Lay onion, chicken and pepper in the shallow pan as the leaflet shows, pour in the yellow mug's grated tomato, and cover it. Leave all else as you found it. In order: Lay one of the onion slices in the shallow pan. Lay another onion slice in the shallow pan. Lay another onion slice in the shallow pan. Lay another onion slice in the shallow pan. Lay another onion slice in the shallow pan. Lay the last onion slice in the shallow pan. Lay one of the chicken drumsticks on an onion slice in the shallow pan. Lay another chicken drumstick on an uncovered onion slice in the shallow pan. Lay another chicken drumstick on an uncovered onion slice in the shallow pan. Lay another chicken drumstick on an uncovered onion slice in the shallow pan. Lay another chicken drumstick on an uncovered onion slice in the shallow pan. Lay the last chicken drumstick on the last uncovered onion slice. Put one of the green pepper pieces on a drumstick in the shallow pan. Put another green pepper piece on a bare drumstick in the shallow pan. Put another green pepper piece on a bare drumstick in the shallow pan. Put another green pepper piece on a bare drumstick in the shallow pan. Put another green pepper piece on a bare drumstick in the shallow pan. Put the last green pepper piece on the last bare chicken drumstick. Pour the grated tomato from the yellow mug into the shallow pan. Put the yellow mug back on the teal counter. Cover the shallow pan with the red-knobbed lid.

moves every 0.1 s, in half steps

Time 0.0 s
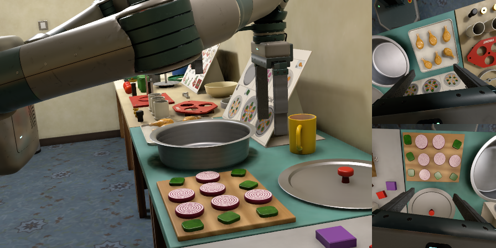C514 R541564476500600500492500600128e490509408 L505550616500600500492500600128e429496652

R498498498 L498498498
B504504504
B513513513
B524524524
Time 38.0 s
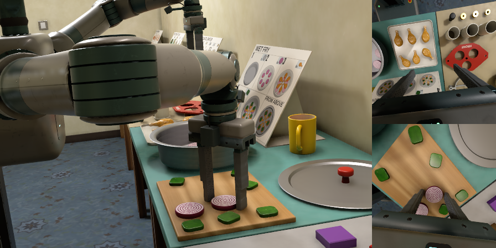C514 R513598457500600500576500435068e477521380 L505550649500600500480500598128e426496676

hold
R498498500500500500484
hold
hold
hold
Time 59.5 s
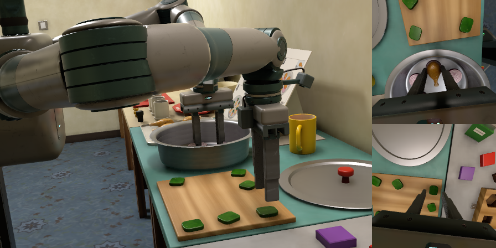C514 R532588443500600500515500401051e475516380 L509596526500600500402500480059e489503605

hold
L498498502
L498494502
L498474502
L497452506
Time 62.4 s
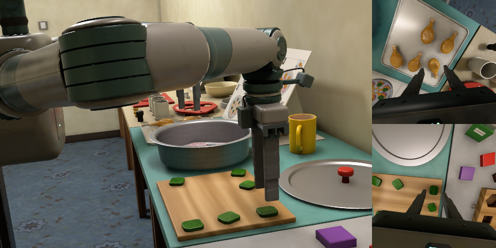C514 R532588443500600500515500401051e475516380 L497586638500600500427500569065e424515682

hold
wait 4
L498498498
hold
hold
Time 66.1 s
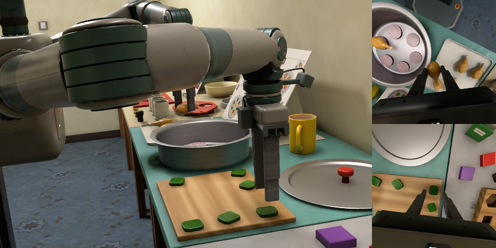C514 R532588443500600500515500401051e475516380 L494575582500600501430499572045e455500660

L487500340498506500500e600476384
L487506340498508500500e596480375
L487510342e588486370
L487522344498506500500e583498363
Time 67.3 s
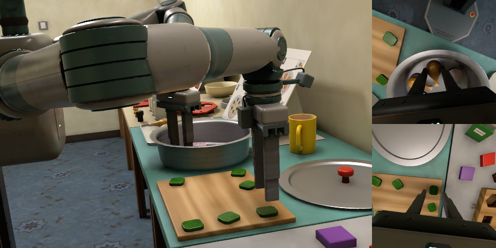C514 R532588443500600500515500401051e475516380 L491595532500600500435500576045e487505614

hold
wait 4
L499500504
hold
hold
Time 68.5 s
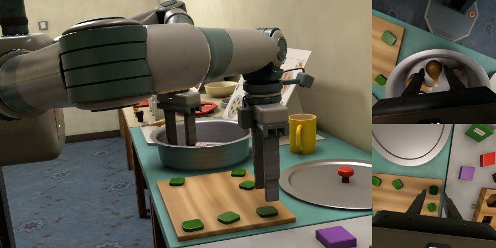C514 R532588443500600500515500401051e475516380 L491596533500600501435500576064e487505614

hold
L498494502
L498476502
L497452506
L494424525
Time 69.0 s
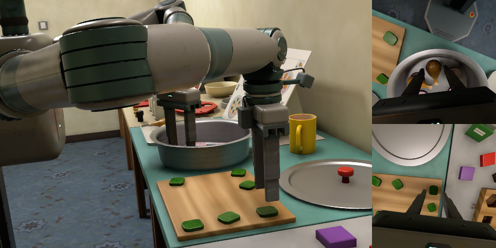C514 R532588443500600500515500401051e475516380 L491593533500600501435500576064e487503615

L490408553500502500500
L484418593500508500500e445454595
L480440622500512500500
L476466644500518500500
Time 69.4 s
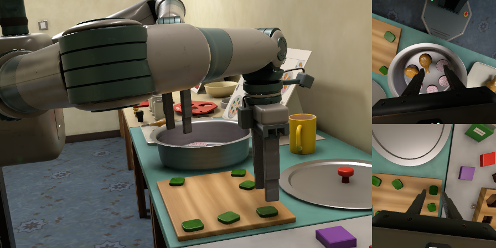C514 R532588443500600500515500401051e475516380 L489579545501600500437500578064e478496628

L475482652500522500500
L475492654500524500500e406524640
L475496654502526500500e400528631
L475498654502526500500e391532623
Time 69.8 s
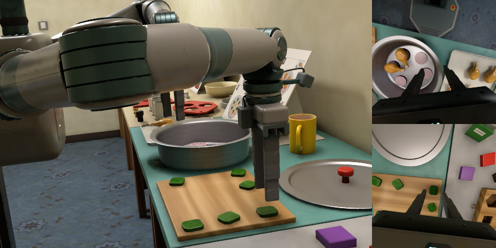C514 R532588443500600500515500401051e475516379 L485577571501600499449501586064e462499653

L475500654502526502500e384538616
L475506654502524502500e377544609
L477512654502522500500e374548597
L476524644502518500500e381552581
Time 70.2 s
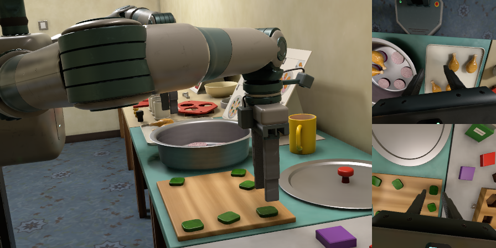C514 R532588443500600500515500401051e475516379 L481578597500600499462501592064e441506672

L479532628502512500500e393550565
L484540593
L491538559
L496530528
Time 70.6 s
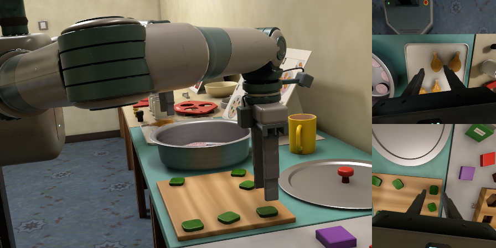C514 R531588443500600500515500401051e475516380 L478584614500600499467501594064e425514681

L498520512
hold
hold
hold
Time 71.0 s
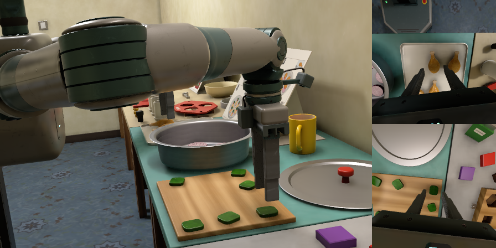C514 R532588443500600500515500401051e475516380 L478586616500600500466500594064e425515682

hold
hold
L498500500
L498500498
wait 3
L498520500500502500500
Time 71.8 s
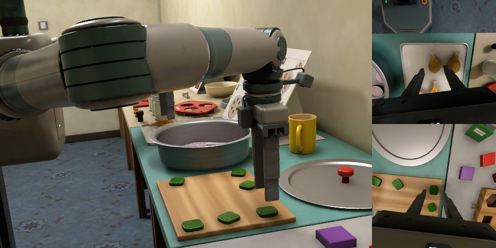C514 R532588443500600500515500401051e475516380 L478587616500600500466500594064e425515682

L498542500
L498556502
L498554502
L498540500
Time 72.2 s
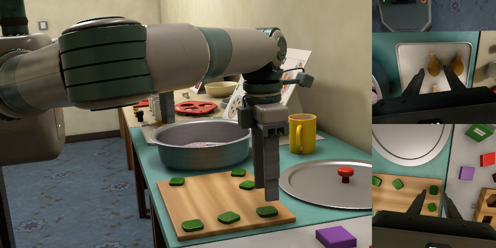C514 R532588443500600500515500401051e475516380 L478595616500600500467500594064e426519682

L498526500
hold
hold
L498500500
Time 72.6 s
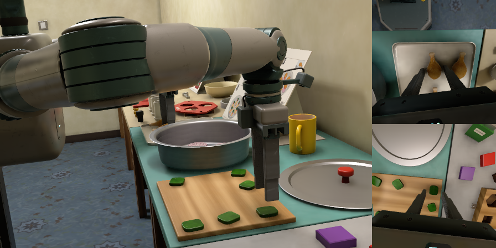C514 R532588443500600500515500401051e475516380 L478598616500600500467500594064e426521682

hold
hold
L498498500500500500478
hold
hold
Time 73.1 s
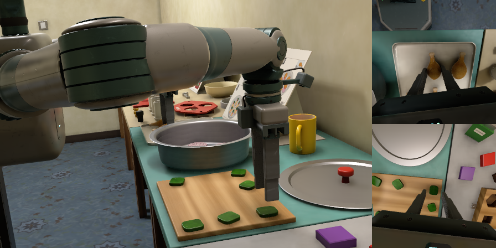C514 R532588443500600500515500401051e475516380 L478598616500600500467500594046e426521682

hold
L498488500
L498468500e498482500
L501438494500498500496e503464494
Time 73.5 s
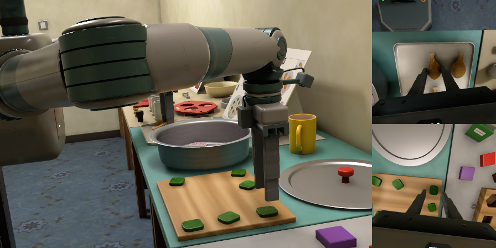C514 R532588443500600500515500401051e475516380 L478595616500600500467500594045e426520682

L506408485500494500500e510448489
L516396462500476500500
L528404431500450500500
L538430407500424500500
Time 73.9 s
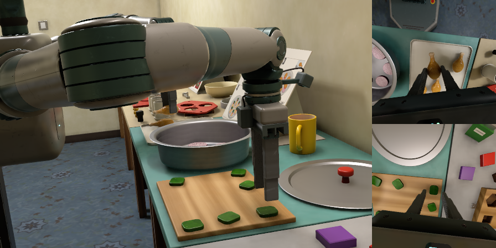C514 R531588443500600500515500401051e475516380 L482579608500600500451500587045e430511679

L544456393500408500500e606442427
L547476390498400500500e605450419
L547488390498396500500e600454416
L547496390498396498500e594460411
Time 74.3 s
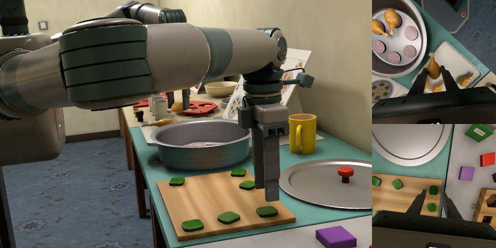C514 R532588443500600500515500401051e475516380 L490575590499600501411499545045e448501666

L547500390498396498500e589462408
L547514388498402498500
L547532388498412498500
L541560403498432498500
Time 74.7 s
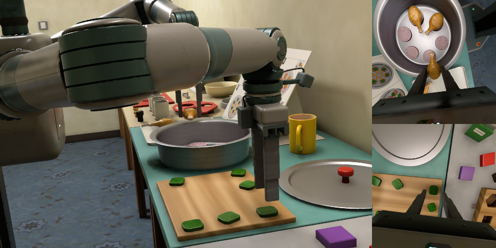C514 R532588443500600500515500401051e475516380 L499578571500600501400500491045e464496649

L528586433498460498500
L513590466498482498500e543548466
L504576488e524540487
L498550498
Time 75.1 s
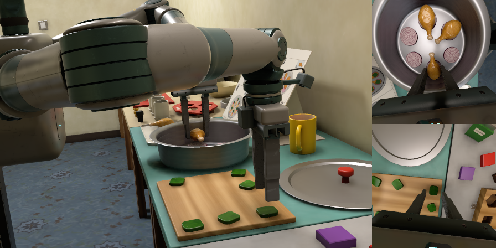C514 R532588443500600500515500401051e475516380 L502593564500600500402500479045e473502641

L498530502
L498516502
hold
hold
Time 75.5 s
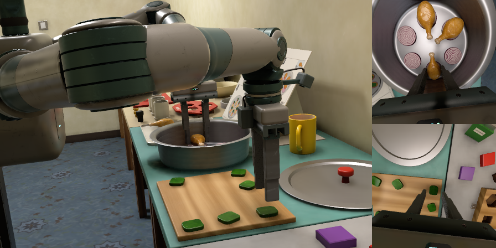C514 R532588443500600500515500401051e475516379 L501596564500600500402500479045e474504641

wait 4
L497500504
hold
hold
L498500502500500500520
hold
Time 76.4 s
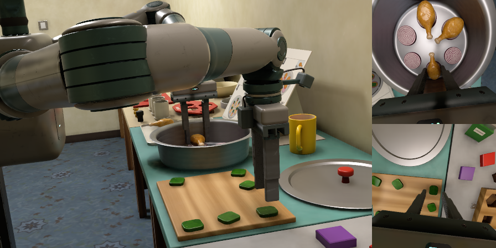C514 R532588443500600500515500401051e475516380 L501596564500600500402500479059e474504641

hold
hold
L498486502
L498466502
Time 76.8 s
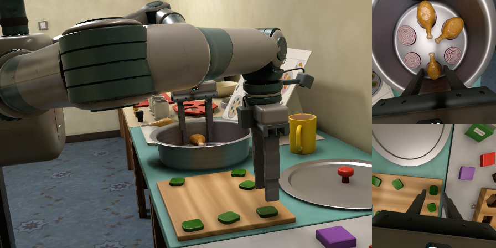C514 R532588443500600500515500401051e475516380 L501595564500600500402500479065e474504641

L497438510500498500500
L491412523500496500500
L478408553500482500500
L465424586500464500500e425458572
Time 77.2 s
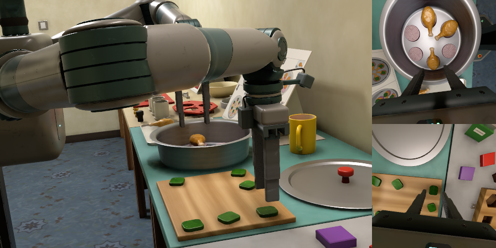C514 R532588443500600500515500401051e475516379 L500581569501600500404501473065e469498645

L454452617500440500500e406474591
L448476632500420500500e394488599
L447490638500408502500e388504601
L445496637500402502500e383512596
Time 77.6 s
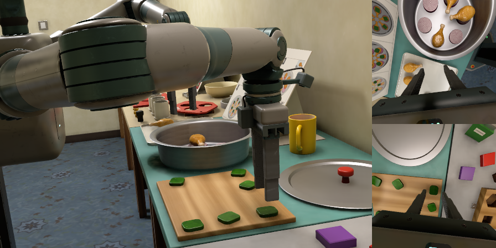C514 R532588443500600500515500401051e475516380 L491577591501600500425500433065e451495661

L445498637500400502500e378520589
L445500637500398500500e372526582
L445504637502402500500e373538576
L447510638502408500500e375544566
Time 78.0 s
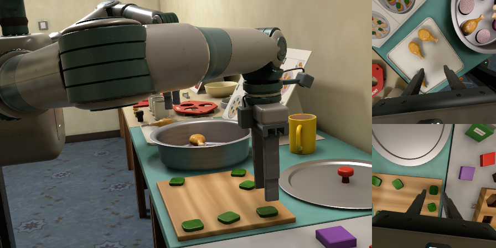C514 R532588443500600500515500401051e475516379 L482577614501600499475500403065e428499676

L450520630502424500500e382552557
L454530619502446502500e396554545
L464536594502470502500
L477538561
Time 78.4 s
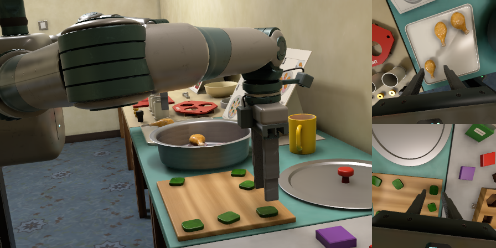C514 R531588443500600500515500401051e475516380 L475583633500600499506499400065e409508685

L487532532502496500500
L494522513
L497512506
hold
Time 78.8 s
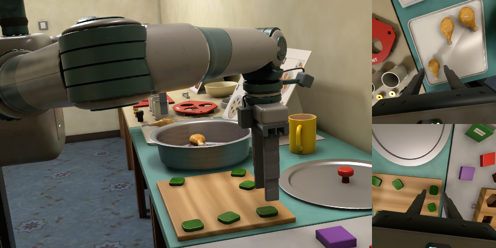C514 R532588443500600500515500401051e475516380 L474586636500600500507500400065e406512686

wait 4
L498498498
hold
hold
hold
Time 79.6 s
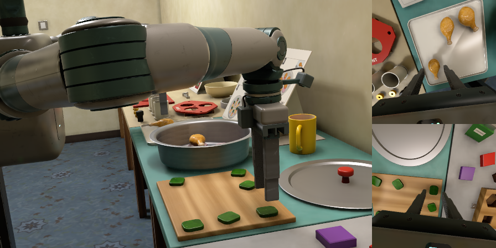C514 R532588443500600500515500401051e475516380 L474587636500600500507500400065e406512686

L496520497500498500500
L496542497500494500500
L496556497
L498554500
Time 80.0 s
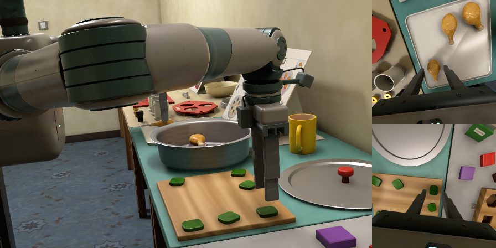C514 R532588443500600500515500401051e475516380 L474593635500600500509500400065e407514686

L498540500
L498526500
hold
L498504500
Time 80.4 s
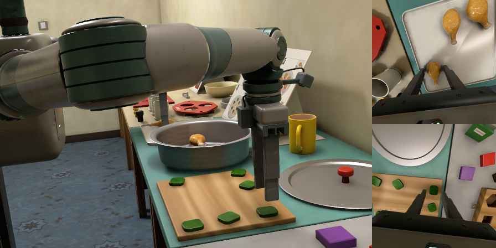C514 R532588443500600500515500401051e475516380 L474598635500600500509500400065e408516687

hold
hold
hold
L498498500500500500477
hold
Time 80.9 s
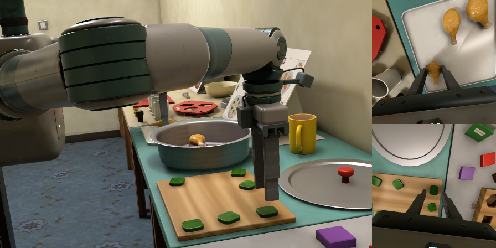C514 R532588443500600500515500401051e475516380 L474598635500600500509500400047e408516687

hold
hold
L498488500e502488498
L498466500
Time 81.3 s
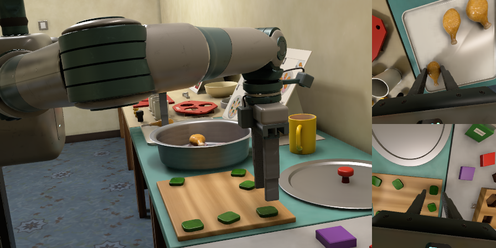C514 R532588443500600500515500401051e475516380 L474597635500600500509500400045e408516687

L503438490
L512410475
L524402447500502500500
L541412415500506500500e583426462
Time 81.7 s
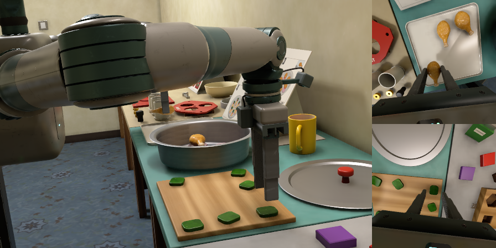C514 R531588443500600500515500401051e475516380 L477583630500600500509500400045e410510685

L553434391500510500500e609418446
L561456376500514500500
L564470368500518500500
L564484366498520500500
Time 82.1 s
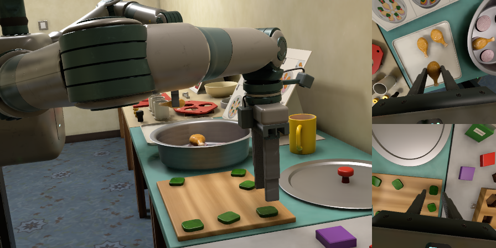C514 R532588443500600500515500401051e475516380 L487576610500600501500501400045e430497675

L564490366498520500500
L564496366498520498500e622468403
L567498364498522498500
L567498364498522498500
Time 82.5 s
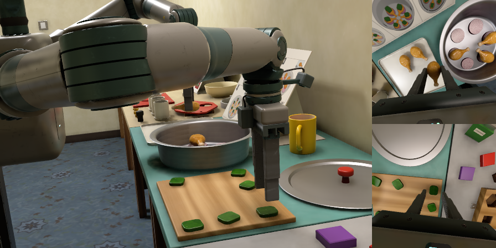C514 R532588443500600500515500401051e475516380 L499575587500600501488501401045e451491659

L566500366498522500500
L566502366498520498500e598498383
L566506366498520498500e591502380
L564510368498520498500
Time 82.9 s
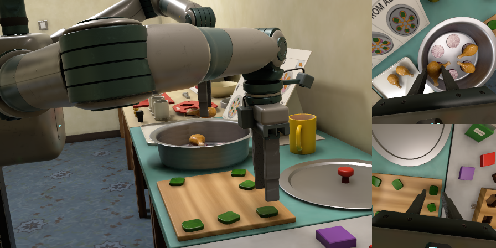C514 R532588443500600500515500401051e475516380 L511576564499600501476501403045e469489639

L564518370498516498500
L563532374498512498500
L557552391498508498500
L542576419
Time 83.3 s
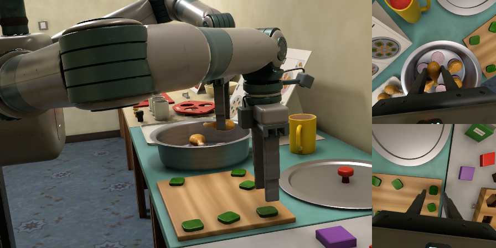C514 R532588443500600500515500401051e475516380 L521582543499600501469500405045e482494618

L525582451
L511574479
L503552496e512528488
L500532502
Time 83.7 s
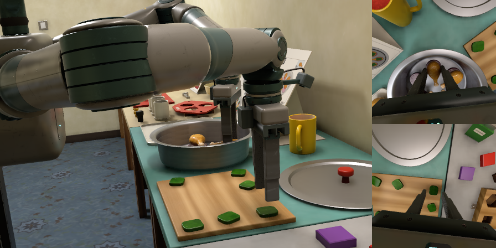C514 R532588443500600500515500401051e475516380 L524594539500600500469500405045e487502612

L498516502
hold
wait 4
L499498504
hold
